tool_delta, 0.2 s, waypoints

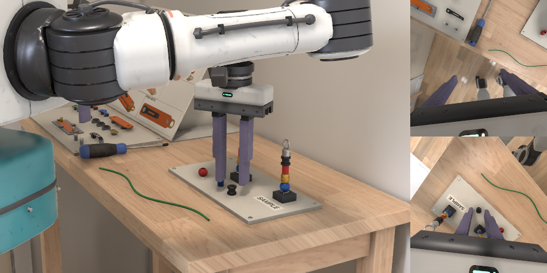R 48 405 1140, 0 100 0, -89 0 45, 33. L -287 320 1266, 0 100 0, 89 0 -45, 128. Base. Camera 448, 0 28 96, 100 0 0

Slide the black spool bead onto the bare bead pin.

R500500511500500500500 L500500500
